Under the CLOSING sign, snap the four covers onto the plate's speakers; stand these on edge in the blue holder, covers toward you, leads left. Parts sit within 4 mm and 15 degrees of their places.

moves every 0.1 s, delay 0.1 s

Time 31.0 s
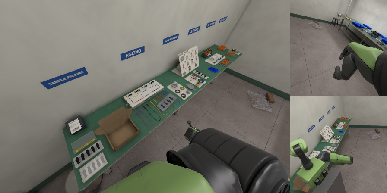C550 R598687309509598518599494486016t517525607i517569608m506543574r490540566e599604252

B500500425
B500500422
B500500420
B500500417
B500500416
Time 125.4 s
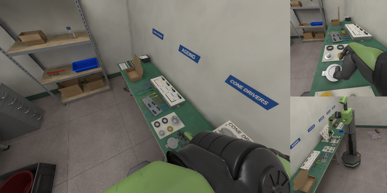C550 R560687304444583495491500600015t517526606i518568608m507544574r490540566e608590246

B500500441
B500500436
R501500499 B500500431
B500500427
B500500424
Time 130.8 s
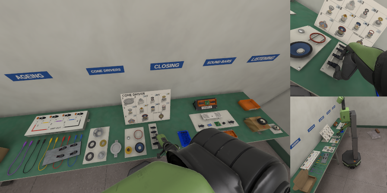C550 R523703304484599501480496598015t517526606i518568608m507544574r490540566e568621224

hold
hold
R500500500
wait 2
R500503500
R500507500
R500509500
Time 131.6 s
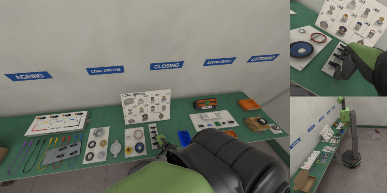C550 R522704304484599501480496598015t517526606i518568608m507544574r490540566e566621224

R500509500
R500509500
R500508501
R500505500
hold
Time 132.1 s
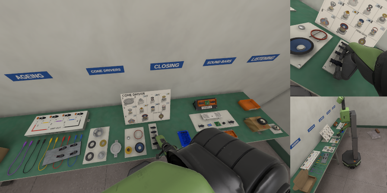C550 R522709304484599501480496598015t517526606i518568608m507544574r490540566e565623226

R500500500
hold
Rt501504500i500496500
Rt501509500i500495500
Rt500505500i500495500
Ri501495500
Ri501495500
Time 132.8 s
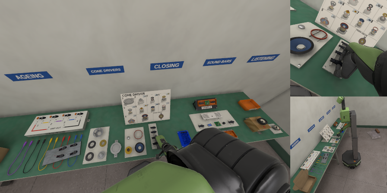C550 R522709304484599501480496598007t518532606i518564608m507544574r490540566e564623226

Rt500497500i500499500
Rt501500499i500499499m500500498r500500498
Rt500502499i500497498m500500497r500500497
Rt500503500i500496499m500500497r500500497
Rm500500497r500500497
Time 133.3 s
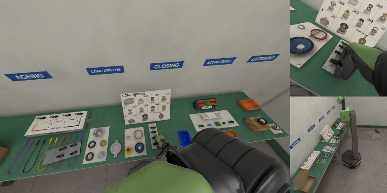C550 R522709304484599501480496598007t518530606i518561608m507544573r490540564e564623226

R500499500t500502499m500500497r500500497
R500494500m500500497
R501488500m500500497r500501498
R505481499500501501500
R511476498
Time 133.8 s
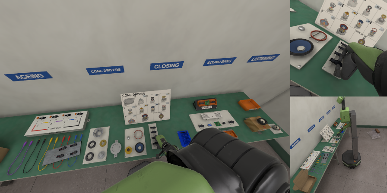C550 R522707304484599501480496598006t518531607i518561608m507544568r490541560e566622225

R527478495500502502500
R543482494500502503500
R551484493500502507500
R549486494499502512500
R540490495498502514500
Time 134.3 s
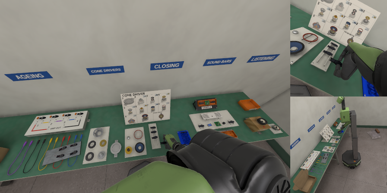C550 R539695302478598501484495599006t518531607i518561608m507544567r490541559e588609226

R529492497498501514500
R516495498499501510500
hold
hold
R500500500
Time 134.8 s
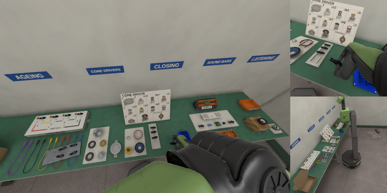C550 R552691300459591499487495599006t518531607i518561608m507544567r490541559e602596234

R500500500500500500500
hold
hold
B500500502
B500500507
B500500515
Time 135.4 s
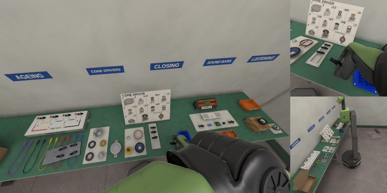C550 R552691300459591499487495599006t518531607i518561608m507544567r490541559e602596234

B500500524
B500500533
B500500540
B500500547
B500500553
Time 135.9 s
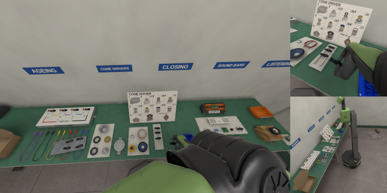C550 R552692300459591499487495599006t518531607i518561608m507544567r490541559e602596234

B500500559
B500500565
R499500501 B500500570
B500500574
B500500577
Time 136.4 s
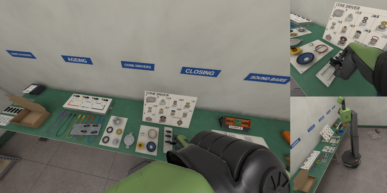C550 R552692300459591499487495599006t518531607i518561608m507544567r490541559e602596234

Rt498502499i501496498 B500500580
B500500582
B500500583
B500500583
B500500583
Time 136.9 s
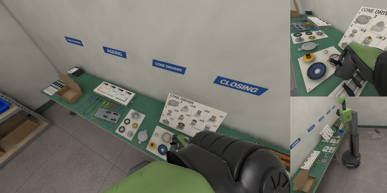C550 R552691300459591499487495599006t517531607i518561609m507544567r490541559e602596234

B500500582
B500500579
B500500576
B500500572
B500500567
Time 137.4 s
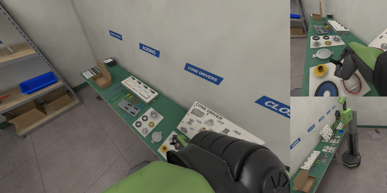C550 R552691300460591499487495599006t517531607i518561609m507544567r490541559e602596234

B500500562
B500500556
B500500550
B500500544
R500500499 B500500536
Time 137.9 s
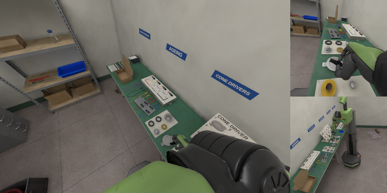C550 R552691300460591499487495599006t517531607i518561609m507544567r490541559e602596234

B500500528
B500500519
B500500511
B501500504
B505500500
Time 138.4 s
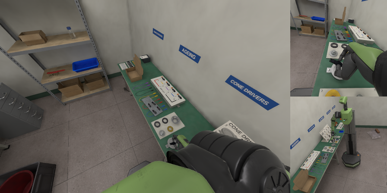C550 R552691300460591499487495599006t517531607i518561609m507544567r490541559e602596234

R500500500 B511500499
B518500500
Rt501502498 B525500500
B531500500
B537500500
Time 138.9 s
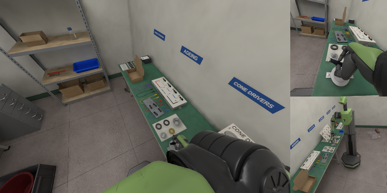C550 R552692300459591500487495599006t517531607i518561609m507544567r490541559e602596235

B543500500
B549500500
B554500500
B559500500
B562500500
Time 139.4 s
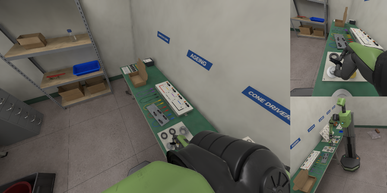C550 R552691300459591499487495599006t518531607i518561609m507544567r490541559e602596235

B565500500
B568500500
B571500500
B572500500
B573500500
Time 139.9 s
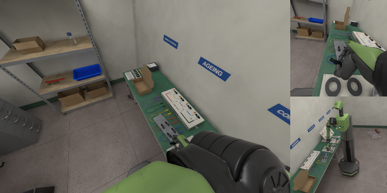C550 R552691300459591499487495599006t518531607i518561609m507544567r490541559e602596235

B573500500
B573500500
R500500500 B571500500
B569500500
B566500499
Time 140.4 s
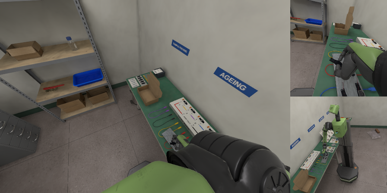C550 R552692300459591499487495599006t518531607i518561609m507544567r490541559e602596234

B564500499
B560500500
B556500500
B550500500
B545500500
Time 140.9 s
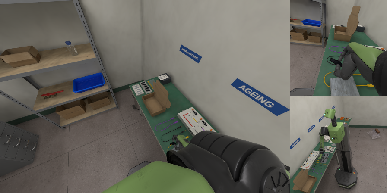C550 R552692299460591499487495599006t518531607i518561609m507544567r490541559e602596234

B540500500
B534500500
B527500500
B521500500
B514500500
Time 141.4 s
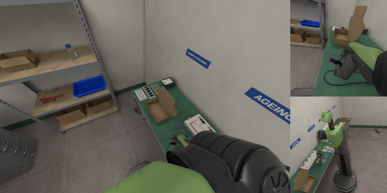C550 R552692299460591499487495599006t518531607i518561609m507544567r490541559e603596233

B507500500
B502500497
Rt498502499 B500500490
B499500480
B500500470
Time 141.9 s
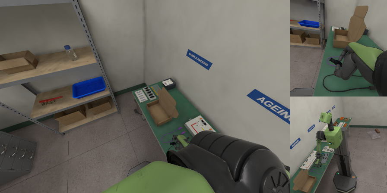C550 R552691300460591499487495599006t518531607i518561609m507544567r490541559e602596234

B500500461
R500500500 B500500452
B500500444
R501500499 B500500438
B500500432
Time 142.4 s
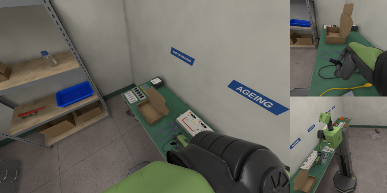C550 R552692300459591499487495599006t517531607i518561609m507544567r490541559e602596234

B500500427
B500500423
B500500420
B500500419
B500500418
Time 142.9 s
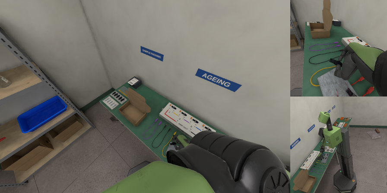C550 R552692299459591499487495599006t517531607i518561609m507544567r490541559e602596234

B500500420
B500500423
B500500426
B500500430
B500500436
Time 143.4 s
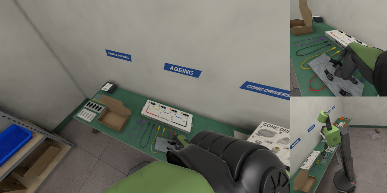C550 R552692300459591499487495599006t517531607i518561609m507544567r490541559e602596234

Rt501502498 B500500444
B500500451
B500500459
B500500469
B500500479
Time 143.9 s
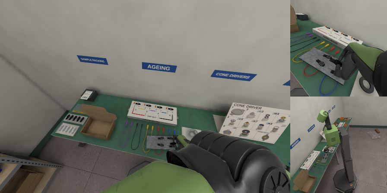C550 R552692300459591499487495599006t518531607i518561609m507544567r490541559e602596234

B500500488
R499500501
hold
hold
hold
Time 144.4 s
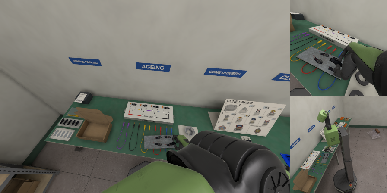C550 R552692300459591499487495599006t518531607i518561609m507544567r490541559e602596234

hold
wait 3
R499503501500499496500
R498507502501499492500
R496511502501498489500
R496513502501497487500
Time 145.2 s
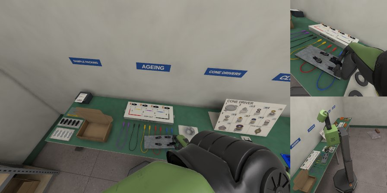C550 R552693300465594500486495599006t518531607i518561609m507544567r490541559e601598233

R496515503502497488500
R496515504502497490500
R497511503501497493500
R499507502501498496500
R500505500
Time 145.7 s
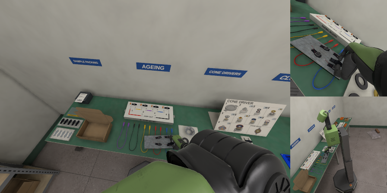C550 R550701302483599501479495598006t518531607i518561609m507544567r490541559e593606231

R499502500500500499500
hold
R500500501
hold
hold
